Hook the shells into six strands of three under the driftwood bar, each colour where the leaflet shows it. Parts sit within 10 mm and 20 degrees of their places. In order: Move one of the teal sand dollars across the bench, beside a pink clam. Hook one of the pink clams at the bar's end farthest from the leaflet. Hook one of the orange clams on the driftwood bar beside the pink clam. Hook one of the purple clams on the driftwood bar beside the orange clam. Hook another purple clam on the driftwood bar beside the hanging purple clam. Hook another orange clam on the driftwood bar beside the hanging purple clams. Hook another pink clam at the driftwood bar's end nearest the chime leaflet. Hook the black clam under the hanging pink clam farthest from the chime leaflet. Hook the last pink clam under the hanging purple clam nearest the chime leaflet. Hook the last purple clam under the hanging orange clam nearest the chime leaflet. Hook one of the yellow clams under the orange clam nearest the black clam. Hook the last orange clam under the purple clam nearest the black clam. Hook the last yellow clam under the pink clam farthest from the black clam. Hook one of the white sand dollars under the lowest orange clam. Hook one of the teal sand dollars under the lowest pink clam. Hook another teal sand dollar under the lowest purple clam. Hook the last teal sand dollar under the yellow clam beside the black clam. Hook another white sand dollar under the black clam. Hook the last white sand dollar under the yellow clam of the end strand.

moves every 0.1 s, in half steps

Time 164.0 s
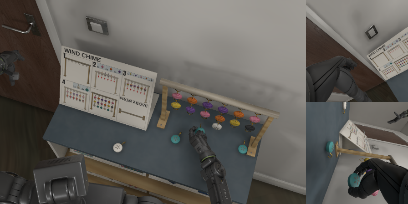C564 R549897412528541587418464544033t512517605i520562605m505562605r491536547l482535543e559860294 L383805430500600500485500401081t513510603i518411604m503410605r489410602l476412586e334774349

R500486515533526506500
R500492511523518503500
hold
Rt501510498i500495499m500494498
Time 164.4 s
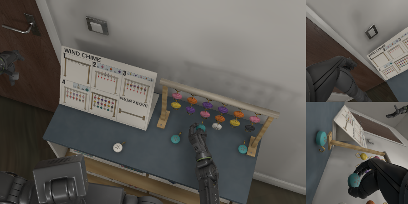C564 R550895414537530588424455547033t512517605i520562605m505562605r491536547l482535543e549872293 L383805430500600500485500401081t513510603i518411604m503410605r489410602l476412586e334774349

hold
hold
R507500510501496498500t501511498i499496499
R511502520501494498500
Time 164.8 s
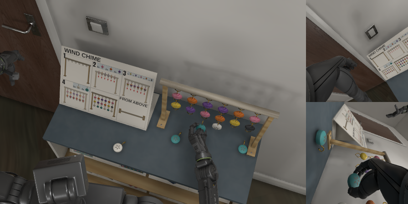C564 R550895414537529588424455547033t513516604i520562605m505562605r491536547l482535543e548873293 L383805430500600500485500401081t513510603i518411604m503410605r489410602l476412586e334774349

R512504527
R511504525
R508506517
R502506510
